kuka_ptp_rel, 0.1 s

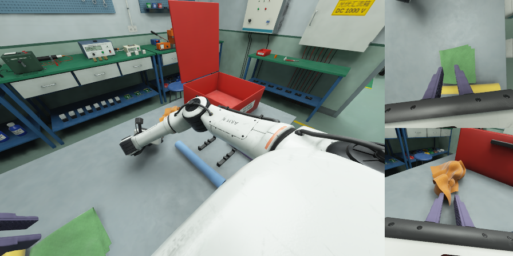R joints 78 11 -116 59 -144 94 126, 644 -296 820, 45 -79 -42, -87 -50 0, 28. L joints 130 49 -122 124 -72 64 -23, 399 163 971, 14 -17 -98, -99 -2 -13, 30. Torso joints 333. Base. Head -42 42. Camera 132 -56 1308, 55 -50 -67, -67 -74 0

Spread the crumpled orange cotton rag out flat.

R: PTP_REL {A1 -0.08, A2 -0.01, A3 -0.02, A4 -0.04, A5 -0.03, A6 -0.03, A7 0.05}
